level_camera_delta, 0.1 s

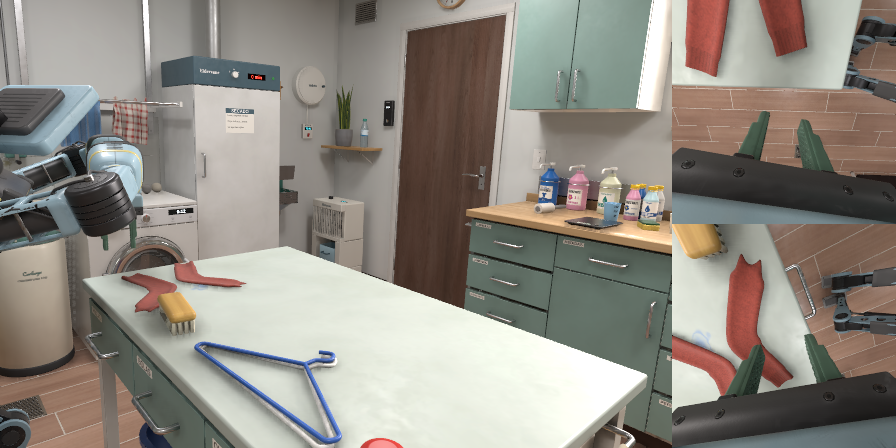R -524 298 1156, 0 100 -1, -88 -1 -48, 50. L -616 299 1387, 1 100 3, -88 2 -47, 36. Base. Camera 1300, 1 20 98, 100 -3 0

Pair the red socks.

B504472524
